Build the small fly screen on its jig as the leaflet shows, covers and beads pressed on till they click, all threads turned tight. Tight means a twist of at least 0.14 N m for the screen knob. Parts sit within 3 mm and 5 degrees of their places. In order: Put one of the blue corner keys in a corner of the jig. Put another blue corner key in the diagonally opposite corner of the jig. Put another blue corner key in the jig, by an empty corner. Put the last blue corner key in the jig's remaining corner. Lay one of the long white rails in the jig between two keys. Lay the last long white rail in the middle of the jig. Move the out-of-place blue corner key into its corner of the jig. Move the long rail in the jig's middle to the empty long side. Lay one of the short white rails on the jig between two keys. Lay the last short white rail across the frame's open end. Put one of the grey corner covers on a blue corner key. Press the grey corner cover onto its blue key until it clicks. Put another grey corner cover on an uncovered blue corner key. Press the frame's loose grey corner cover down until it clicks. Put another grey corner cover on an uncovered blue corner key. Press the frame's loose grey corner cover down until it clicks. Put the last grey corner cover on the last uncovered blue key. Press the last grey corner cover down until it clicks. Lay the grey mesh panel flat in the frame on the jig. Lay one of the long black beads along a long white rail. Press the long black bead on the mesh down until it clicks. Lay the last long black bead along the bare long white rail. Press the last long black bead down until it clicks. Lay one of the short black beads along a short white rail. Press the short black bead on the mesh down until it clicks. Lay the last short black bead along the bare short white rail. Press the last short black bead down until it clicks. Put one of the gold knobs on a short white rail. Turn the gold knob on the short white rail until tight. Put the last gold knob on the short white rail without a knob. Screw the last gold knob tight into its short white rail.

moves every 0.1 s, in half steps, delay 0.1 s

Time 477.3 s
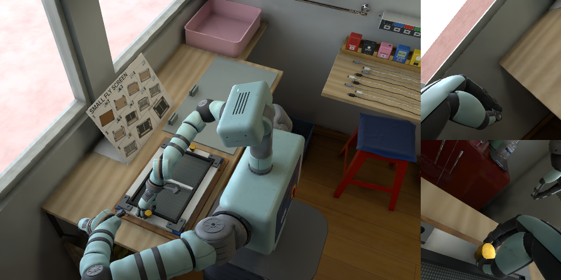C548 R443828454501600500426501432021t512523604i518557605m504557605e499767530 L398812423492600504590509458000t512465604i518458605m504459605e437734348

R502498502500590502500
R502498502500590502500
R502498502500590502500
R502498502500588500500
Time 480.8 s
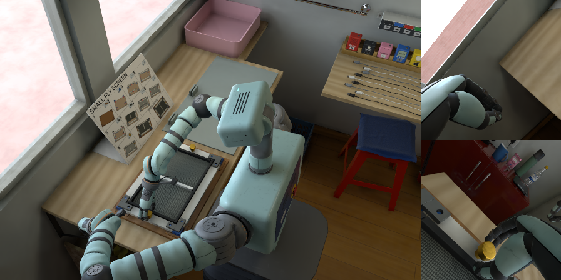C548 R443829454500600501462501407034t513516604i518563606m504563605e496761529 L398812423492600504590509458000t512465604i518458605m504459605e437734347

R502496498498420500500t499503500i500497499m500498500
R504496500500420500500t499505500i500494499m500496500
R504496500500420500500i500495500m500496500
R502496500500422500500t500504500m500496500
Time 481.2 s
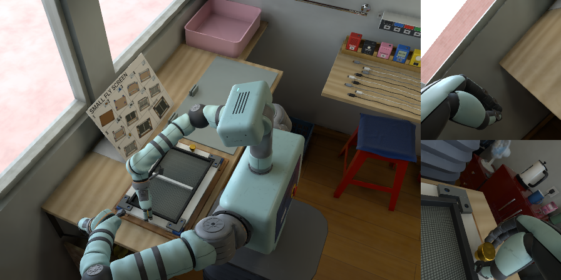C548 R443829454500600500522500402028t512519604i518560605m504560605e492765520 L398812423492600504590509458000t512465604i518458605m504459605e437734347

R502496500500428500500t500503500i500502500m500496500
R504496500500456500500i500499500m499500500
R504498502502490500500t501507498i499495499m500499499
R504498502502530502500t501513497i499491498m500497499
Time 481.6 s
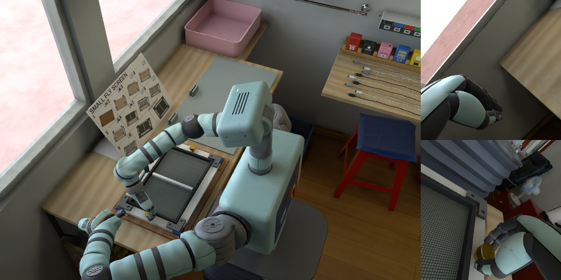C548 R443829454500600499559499420024t513521604i518559605m503558605e487766507 L398812423492600504590509458000t512465604i518458605m504459605e437734347

R504496502502564502500t501508498i500495499m500498499e522500560
R504496502500578500500t501509498i500494499m500496499
R504496502498580500500t502510498i500493499m500495499
R504496500498580500500t502512497i499492498e524484556
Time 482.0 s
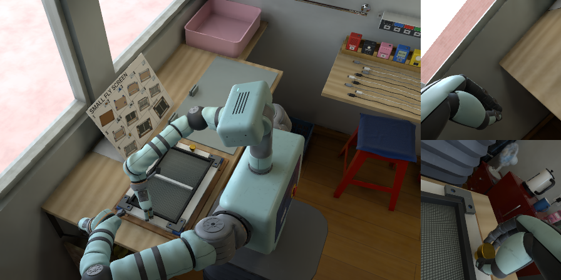C548 R443829454500600501517501402021t512523604i518557605m503558605e491766518 L398812423492600504590509458000t512465604i518458605m504459605e437734347

R502498500500580500500i499491498
R502498502500580500500t502514496i499490497m500494498
R504498502498578502500e506470524
R506498500498576500500
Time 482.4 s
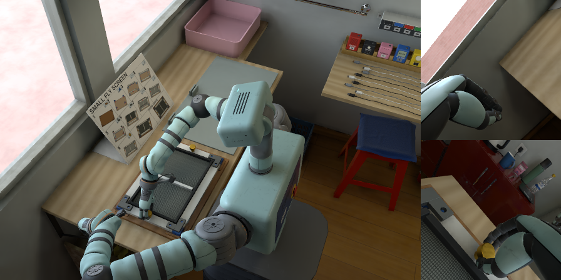C548 R443829454500600501465501406021t512523604i518557605m503557605e494759528 L398811423492600504590509458000t512465604i518458605m504459605e437734347

R504498500498578500500
R502498500500580502500
R502496502500580502500
R502496502500580502500
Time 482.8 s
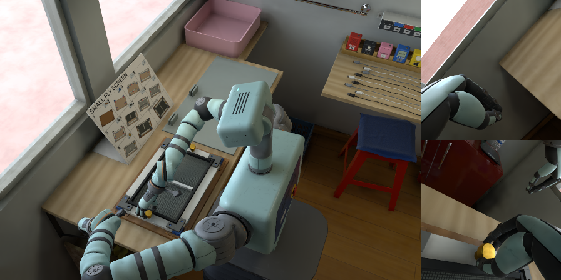C548 R443829454500600500415500448020t512524604i518557605m503557605e497764529 L398812423492600504590509458000t512465604i518458605m504459605e437734347

R502498500500580500500
R502496502500580500500
R502496502502580502500t502512497i499491498m501495499 Lt500497499
R502498502502580502500t502514496
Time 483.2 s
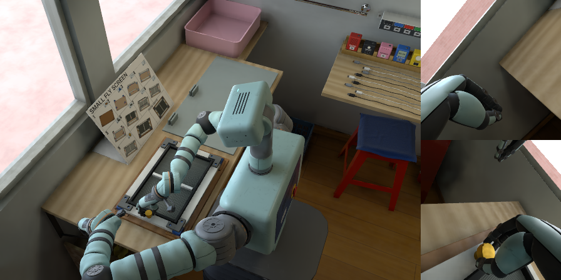C548 R443828454500600499400500498020t512523604i518557605m503556605e499776522 L398812423492600504590509458000t512465604i518458605m504459605e437734347

R502498502500580500500
R502496502500578500500t501512497i499492498m500496499e504544422
R504496502502572500500t501510498i499493498m500497499
R504498502502546500500t501511497
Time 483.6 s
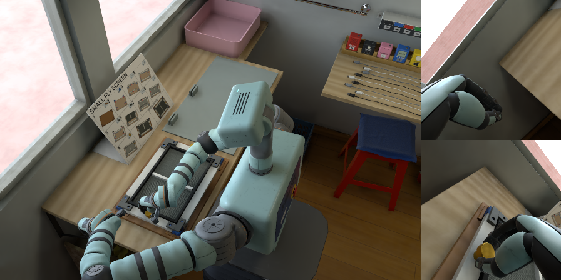C548 R443828454500600499420500561021t513523604i518557605m503556605e500787507 L398812423492600504590509458000t512465604i518458605m504459605e437734348

Rt501512497i500492498m501496499
R504496502t501513496m501496498
Rt501509498i500494499m500497499
Rt501510497i499493498
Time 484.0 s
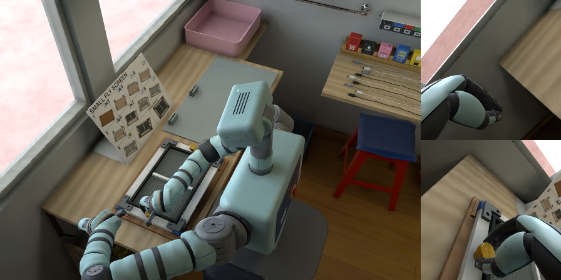C548 R443829454500600500429500571020t513523604i519557605m504556605e501791500 L398812423492600504590509458000t512465604i518458605m504459605e437734348

Rt501511497i499492498m500496499e514520486
Rt501513497e534540470
Rt501512497e540544460
R502496500500500502500t501513496i499491497e538538458
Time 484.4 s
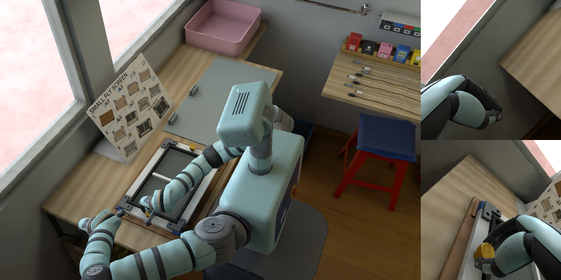C548 R443829454500600500429500571021t513523604i518556605m503556605e505796496 L398812423492600504590509458000t512465604i518458605m504459605e437734348

R502496502t501512497i499492498e526524470
Rt501511497
Rt500508498i499495499m500498499
Rt500507498
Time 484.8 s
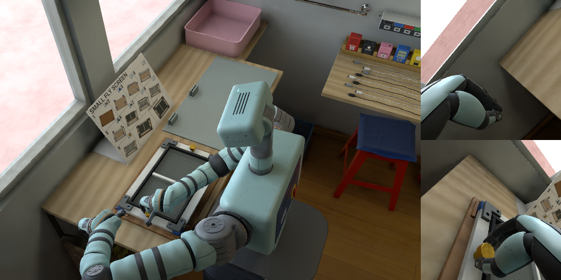C548 R443829454500600500429500571021t513523604i518557605m503556605e510801490 L398812423492600504590509458000t512465604i518458605m504459605e437734348

hold
Rt500506499i500496499
Rt500502500i500499500m500499500
Rt500499500i500501500m500501500e492492508
Ri500502500m500502500
R504498500500492500500t500498500i500502500m500502500e488488522
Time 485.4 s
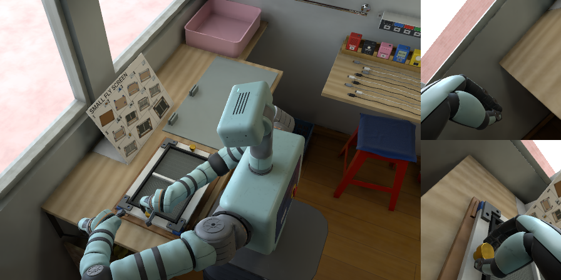C548 R443828454499600500429500571024t513521605i518558606m503557605e510801491 L398812423492600504590509458000t512465604i518458605m504459605e437734348

R504498500500460500500t500498500i500503500m500503500e478472566
R502498502500428500500t500495500i500505500m500505500
R502498502500414500500i500504500
R504496502500410500500
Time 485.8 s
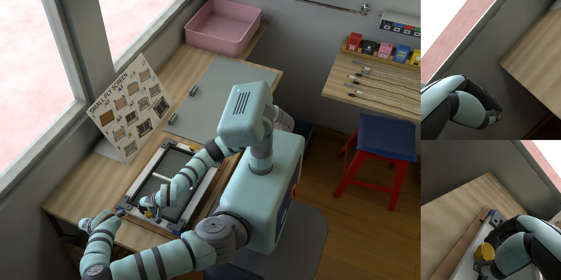C548 R443829454499600501409499540031t513518605i518562606m503561605e506795504 L398812423492600504590509458000t512465604i518458605m504459605e437734348

R504496502500408500500
R502496500498408498500i499500500
R502496500498408498500
R504496502498408500500
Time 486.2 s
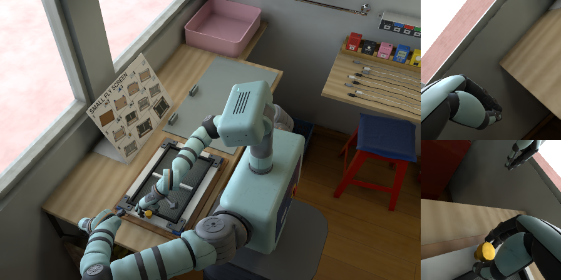C548 R443829454500600501404500473034t513516605i518563606m503563605e504783522 L398812423492600504590509458000t512465604i518458605m504459605e437734348

R504496502498410500500
R502494502500410500500t500503500i500496500m501497500e472436514
R500494502500410500500t500505500i500494500m501495500
R498494502498410500500t500505500i500494500m500495500
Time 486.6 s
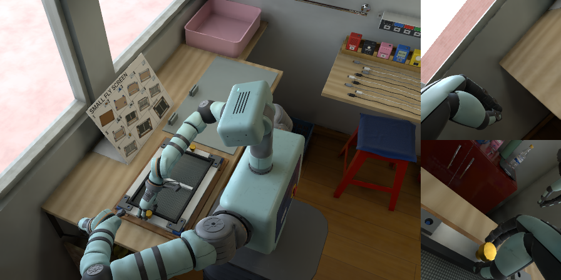C548 R444829454500600501435501424033t513516605i517563606m503562605e500769530 L398812423492600504590509458000t512465604i518458605m504459605e437734347

R498494500498410500500t500505500i500499500m500495500
R502494498498416500500t499500500i500497499m500499500
R504496498498448500500t500503499i500495499m500499499
R504496500498488500500t500509498i500492498m500498499
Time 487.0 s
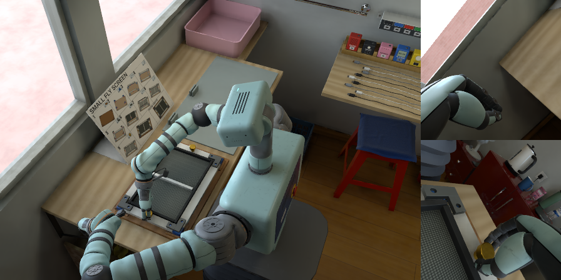C548 R443829454499600500501500400025t513520605i517558605m503557606e495767524 L398812423492600504590509458000t512465604i518458605m504459605e437734347

R504496502500536500500t501515496i500490497m500496498
R502498502502572500500i500491498
R504498502500586500500i500490498m500495499e514480534
R504498500498590500500
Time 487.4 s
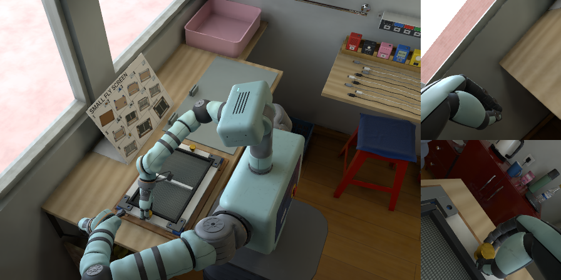C548 R443829454500600501476501403021t512523604i518557605m503557605e496765527 L398812423492600504590509458000t512465604i518458605m504459605e437734347

R504498498498590500500t503513497i499489497
R504498500498590500500
R504498500500590502500
R502496500500592502500
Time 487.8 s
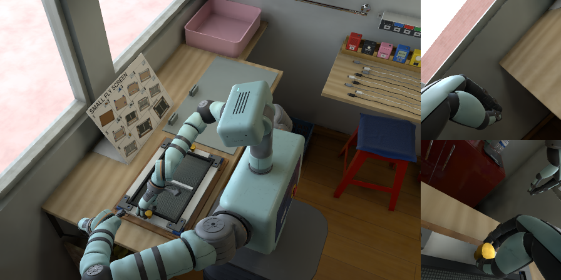C548 R443829454501600500416501446021t512523604i518557605m503556605e500769529 L398812423492600504590509458000t512465604i518458605m504459605e437734347

R502498500500592502500
R502498500500592502500
R502496500500592502500
R502498500500592502500
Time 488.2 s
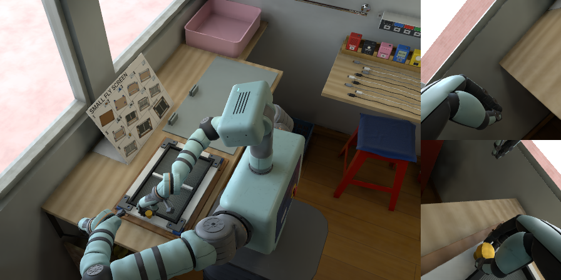C548 R443829454500600499401500511021t513523604i518557605m503556605e502782520 L398812423492600504590509458000t512465604i518458605m504459605e437734347

R502498500502592502500
R502496500502584500500
R504496500502552500500
hold
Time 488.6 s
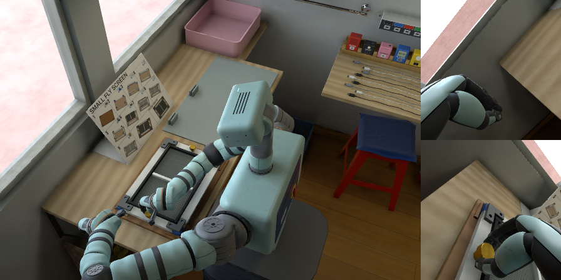C548 R443829454500600499426501567021t513522604i518557605m503556605e505795499 L398812423492600504590509458000t512465604i518458605m504459605e437734348

R502498502500504502500
hold
Rt503512497i499491498
hold
